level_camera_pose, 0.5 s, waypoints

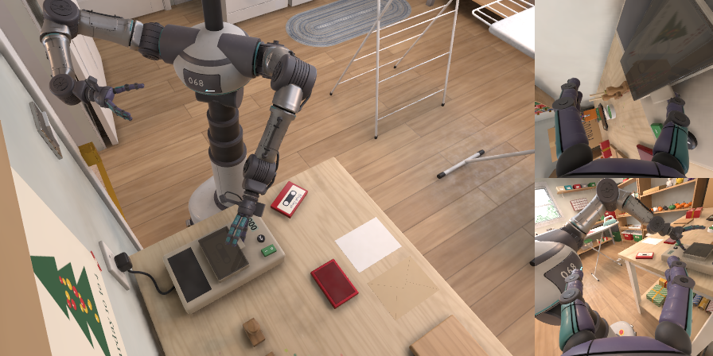R -330 616 680, 99 7 -15, -16 14 -98, 83, tips 0 -50 96, 8 49 97, -8 49 97. L -64 745 359, -29 47 -83, 16 88 44, 83, tips 0 52 95, 8 -49 97, -8 -49 97. Camera 1707, 1 81 58, 100 -1 0
R418654420599507485484514402083t500500500i500500500m500500500 L484686340471547417516588544083t500500500i500500500m500500500

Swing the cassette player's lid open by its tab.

R417654420 L480672338474541413512591539083t500497502
